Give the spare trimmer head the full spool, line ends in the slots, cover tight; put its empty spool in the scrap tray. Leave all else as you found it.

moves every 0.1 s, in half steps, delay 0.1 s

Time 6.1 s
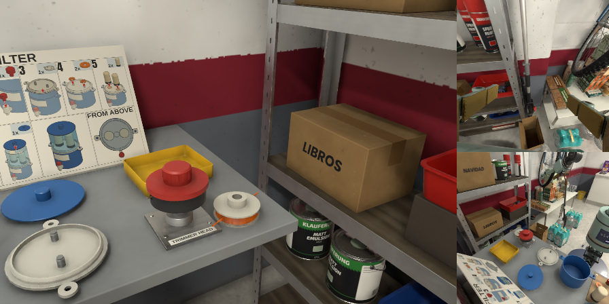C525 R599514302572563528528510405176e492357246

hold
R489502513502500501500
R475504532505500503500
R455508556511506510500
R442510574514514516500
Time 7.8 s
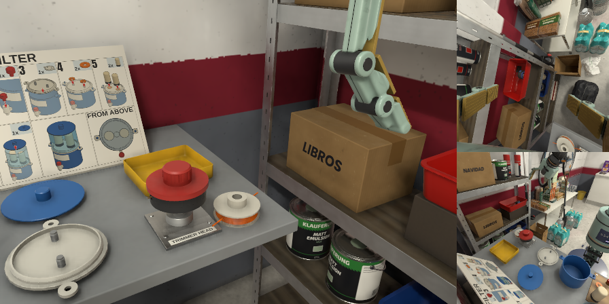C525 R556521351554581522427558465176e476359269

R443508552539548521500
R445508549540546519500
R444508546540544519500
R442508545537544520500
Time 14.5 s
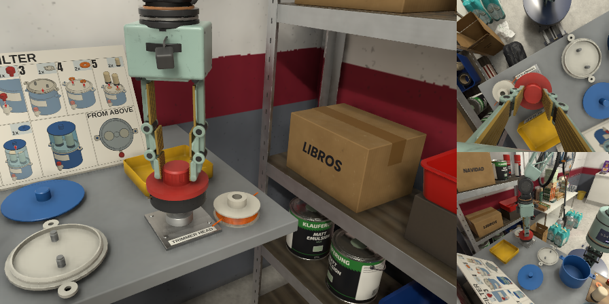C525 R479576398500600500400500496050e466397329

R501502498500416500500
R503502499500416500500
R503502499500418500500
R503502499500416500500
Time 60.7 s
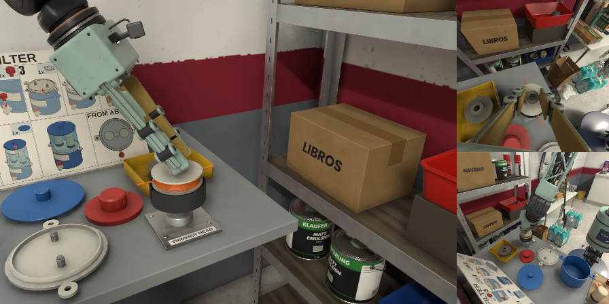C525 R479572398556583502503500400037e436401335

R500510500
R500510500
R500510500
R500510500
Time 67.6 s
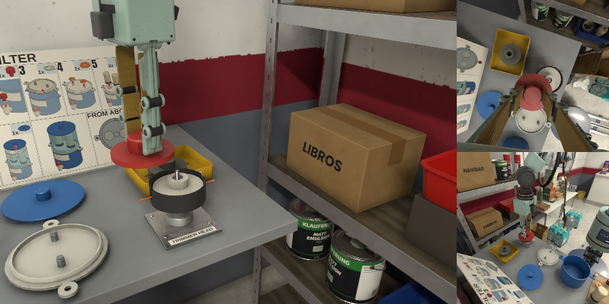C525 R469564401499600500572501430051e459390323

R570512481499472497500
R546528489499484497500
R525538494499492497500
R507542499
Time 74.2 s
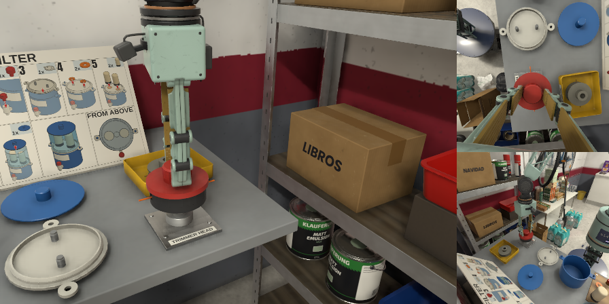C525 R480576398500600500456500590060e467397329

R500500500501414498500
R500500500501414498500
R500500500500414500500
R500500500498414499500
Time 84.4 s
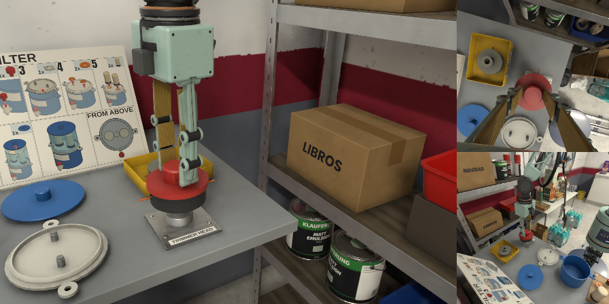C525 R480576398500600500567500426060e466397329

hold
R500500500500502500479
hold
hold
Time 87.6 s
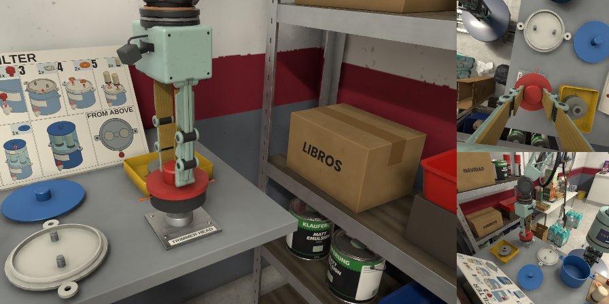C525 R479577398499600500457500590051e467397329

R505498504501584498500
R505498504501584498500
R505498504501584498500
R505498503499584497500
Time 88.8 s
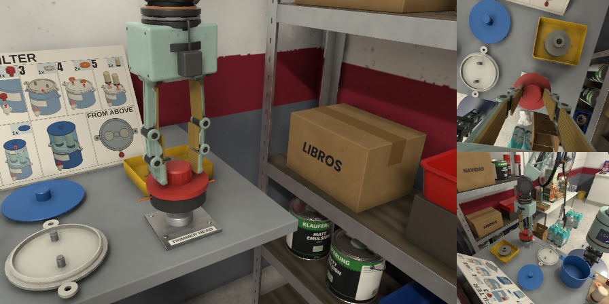C525 R480576398500600500580500560060e467397329

hold
hold
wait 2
R500500500500466500500
R500500500500430500500
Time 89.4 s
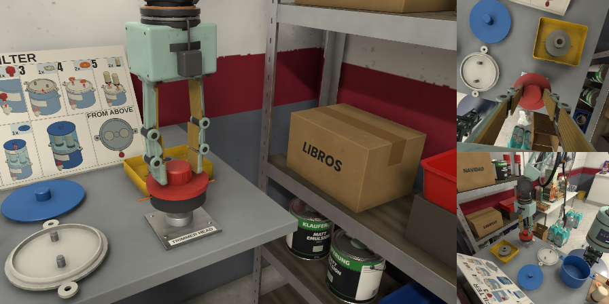C525 R480576398500600500574500567060e466397329

R500500500500414500500
R500500500500414500500
R500500500500414500500
R500500500500414500500
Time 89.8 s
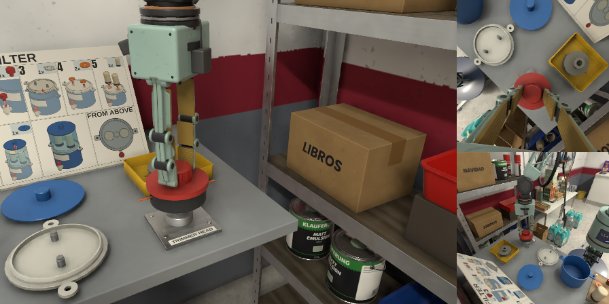C525 R480576398500600500520500598060e466397329

R500500500500414500500
R500500500500414500500
R500500500500414500500
R500500500500414500500
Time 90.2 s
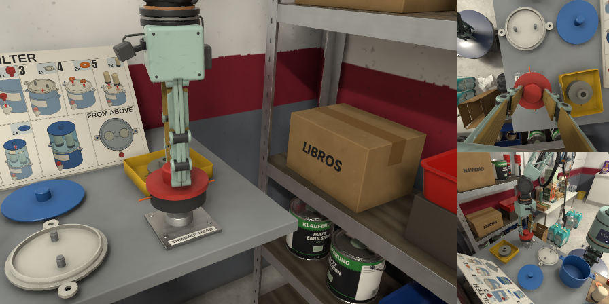C525 R480576398500600500458500591060e466397329

R500500500500414500500
R500500500500416500500
R500500500500414500500
R500500500500414500500
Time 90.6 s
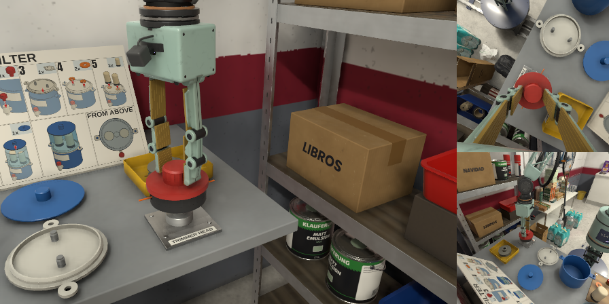C525 R480576398500600500413500549060e466397329

R500500500500414500500
R500500500500414500500
R500500500500414500500
R500500500500416500500
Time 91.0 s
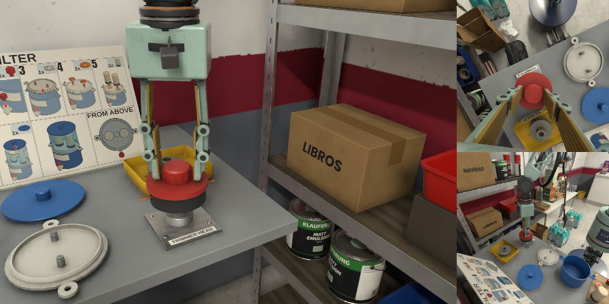C525 R480576398500600500401500489060e466397329

R500500500500414500500
R500500500500414500500
R500500500500414500500
R500500500500414500500
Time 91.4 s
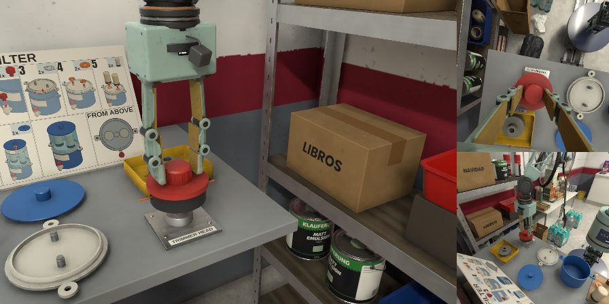C525 R480576398500600500426500432060e466397329

R500500500500414500500
R500500500500414500500
R500500500500414500500
R500500500500414500500
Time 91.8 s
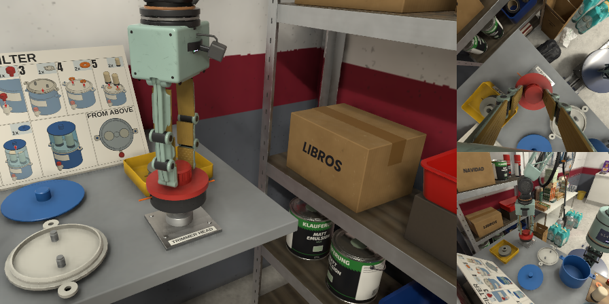C525 R480576398500600500480500402060e466397329

R500500500500414500500
R500500500500416500500
R500500500500416500500
R500500500500420500500
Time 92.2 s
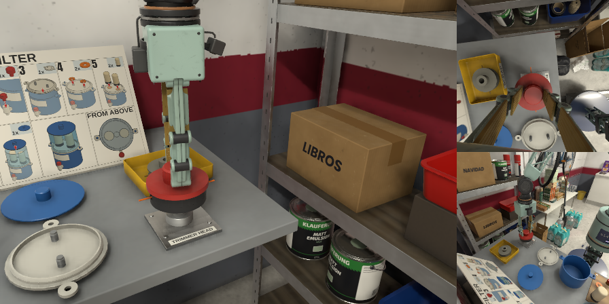C525 R480576398500600500541500409060e466397329

R500500500500448500500
hold
hold
R500500500500502500479
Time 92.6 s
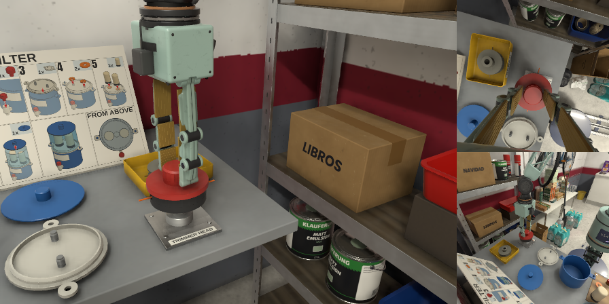C525 R480576398500600500561500421060e466397329

hold
hold
hold
R500500500500506500500
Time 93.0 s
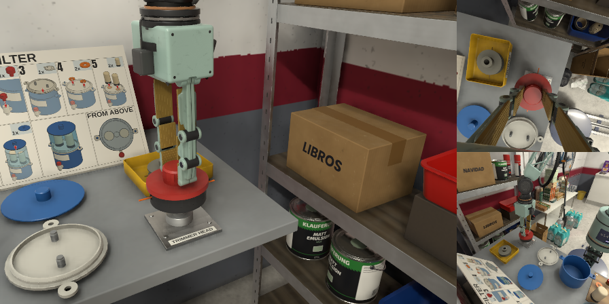C525 R480576398500600500561500421051e466397329

R500500500500534500500
R500500500500566500500
R499500502500582500500
R499500502500584500500
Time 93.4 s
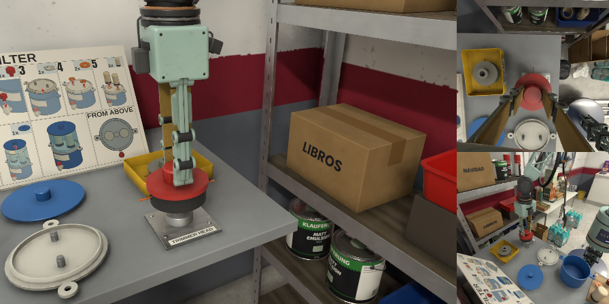C525 R480576398500600500526500403051e467397329

R499500502500586500500
R499500502500586500500
R499498502500586500500
R498498504500586500500
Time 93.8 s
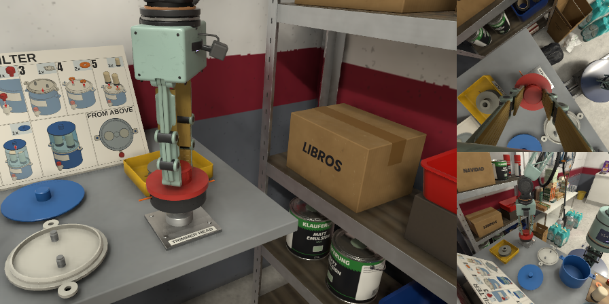C525 R480576398500600500464500407051e467397329

R500498504500586500500
R500498504500584500500
R500498504500584500500
R500498504500584500500
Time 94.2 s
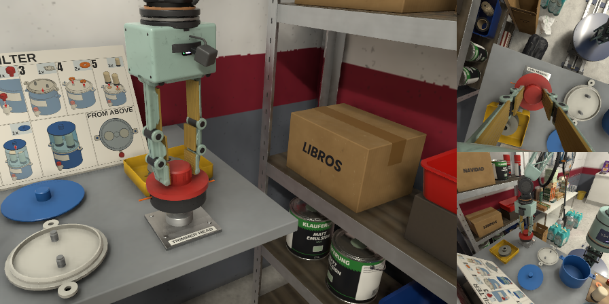C525 R480576398500600500416500445051e466397329

R500498504500586500500
R500498504500586500500
R502498505502586501500
R502498505503584499500
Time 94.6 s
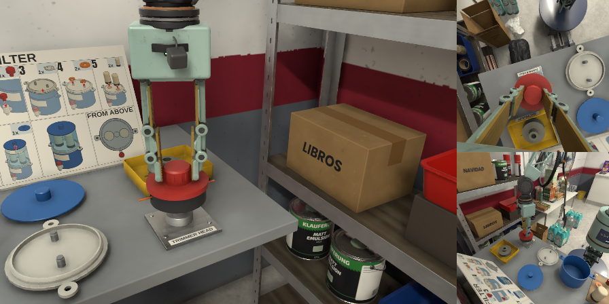C525 R479576398500600499400500505050e466397329

R502498505501584498500
R502498505501586498500
R504498506501586498500
R504498506501586498500
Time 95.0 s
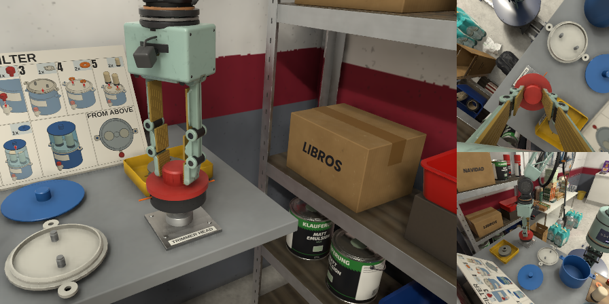C525 R479577398500600499422500562050e466397329

R504498506501584498500
R505498504501584498500
R505498504501586498500
R505498504501586498500
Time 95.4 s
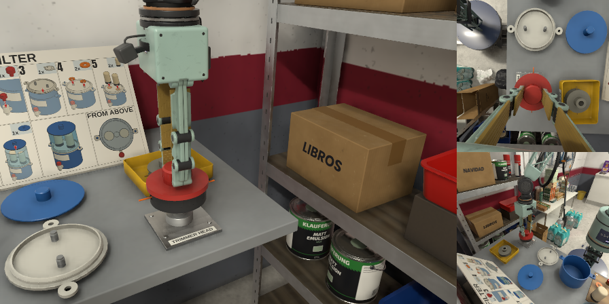C525 R479577398499600500473500596050e466397329

R505498504501586498500
R505498504501582498500
R505498503501570498500
R505498503501558498500
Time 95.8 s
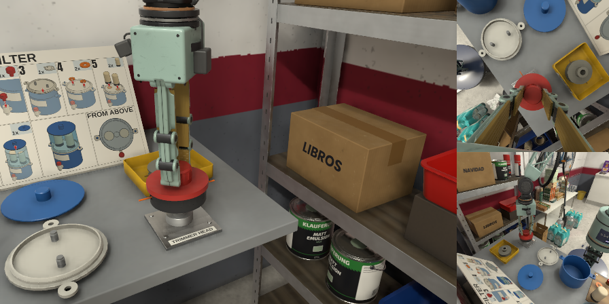C525 R479577398499600500530500595050e466397329

R505498503499552497500
R504498502499552497500
R504498502500552500500
R504498502500554500500
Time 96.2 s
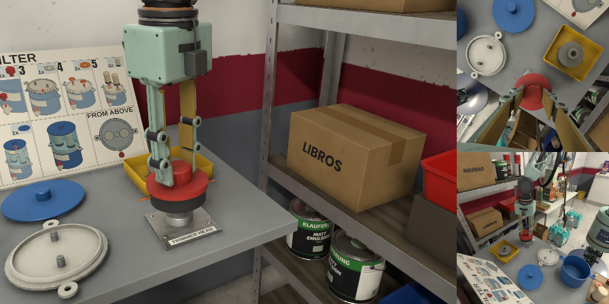C525 R479577398500600500563500578051e466397329

R504498502500554500500
R504498502498552499500
R503500504500536500500
hold
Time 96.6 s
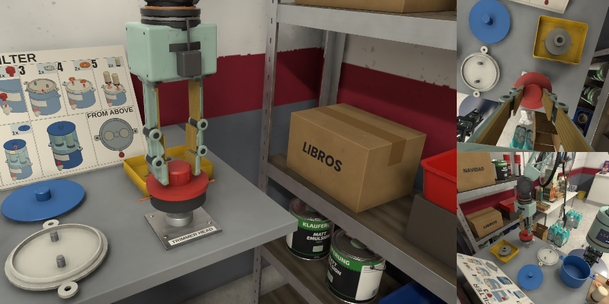C525 R480576398500600499584501555051e467397329

R502498505503506499500
hold
hold
R500500500500500500500
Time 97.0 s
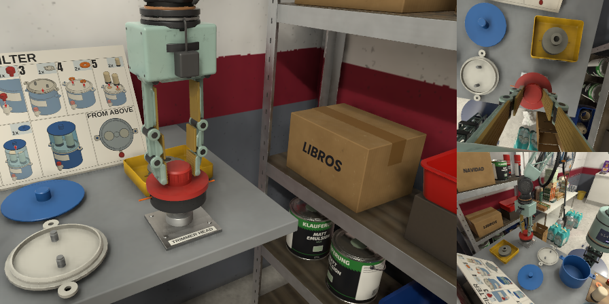C525 R480576398500600499584501554051e467397329

hold
hold
hold
R500500500500500500513
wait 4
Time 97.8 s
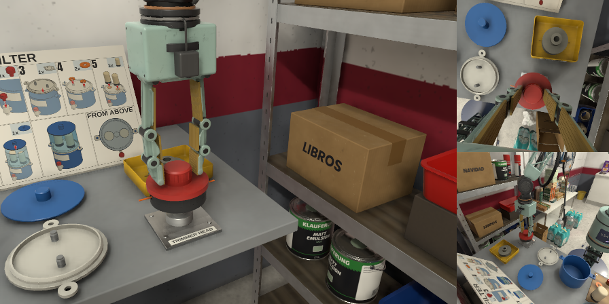C525 R480576398500600499584501554064e466397329

hold
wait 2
R501474503501502498500
R500446504503504499500
R499422497512504503500
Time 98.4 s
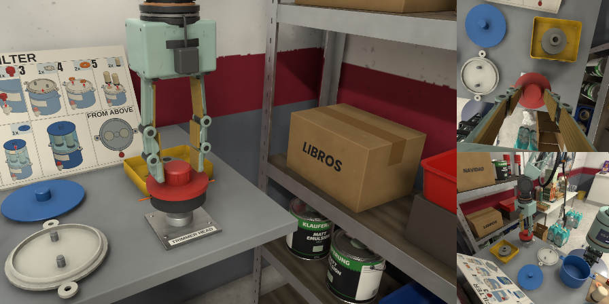C525 R480571398500600500585500553064e466394326

R498418490521504508536
R496426480526504511500
R493440474530504512500
R495460473527504513500
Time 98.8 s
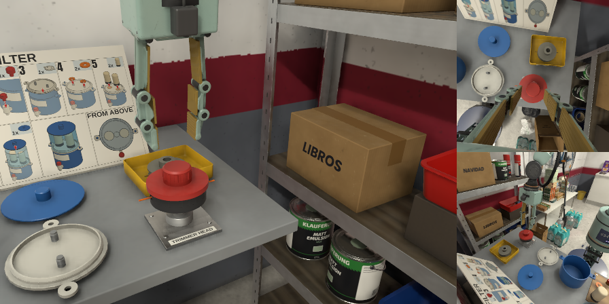C525 R479556395495598518587496550073e467380309

R496468471522504511500
R496476476517504511500
R495482478515502510500
R496486480513502509500
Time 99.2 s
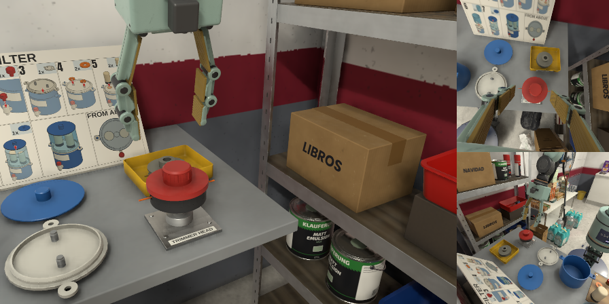C525 R478550390489594533588494547100e469373299

R496488480513502506500
R494492479511502505500
R495490478511502505500
R496492480510502507500
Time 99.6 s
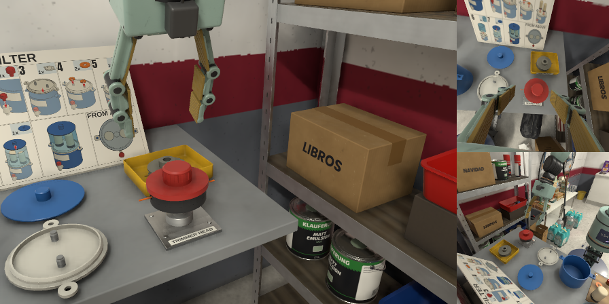C525 R477548385486590541589493545100e470370294

R495492478512502508500
R494490472514502507500
R493486468516502508500
R495484464514502507500
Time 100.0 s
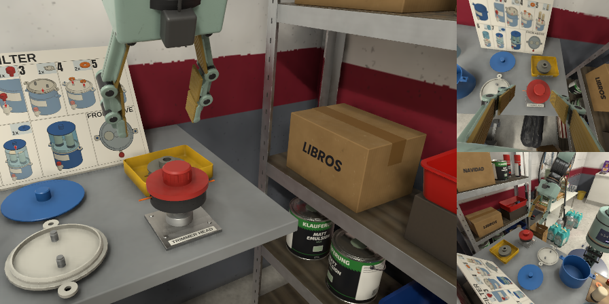C525 R476546380483585550590493542100e472368289

R494486466511500505500
R494490475
hold
R499502497
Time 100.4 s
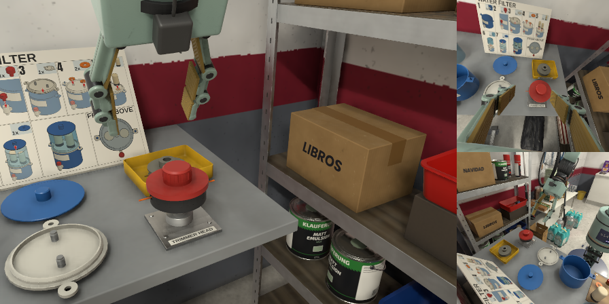C525 R475543374481582555591493542100e473366285

hold
hold
hold
hold
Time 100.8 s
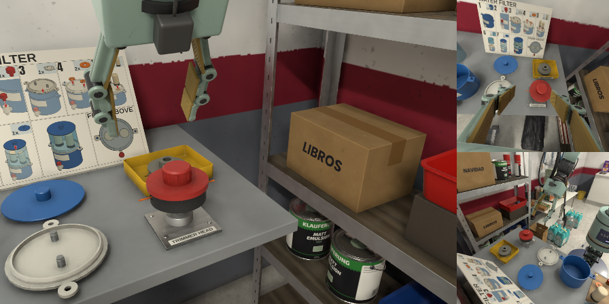C525 R475544374481582554591494542100e474366285

hold
hold
hold
hold
